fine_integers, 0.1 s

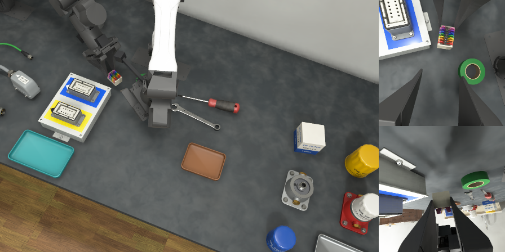R 201 180 68, 26 66 -70, -93 36 -1, 26. L 243 274 97, -22 -47 -85, -90 43 0, 60. Camera 770 551 998, -46 -7 -88, -35 93 11
20149,17992,6768,-13754,19952,5688,2608,24255,27408,9710,14198,-22360,3957,5974

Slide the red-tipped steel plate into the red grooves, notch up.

20953,13547,10350,-14027,19444,6040,1607,24256,27410,9708,14192,-22357,3959,5974
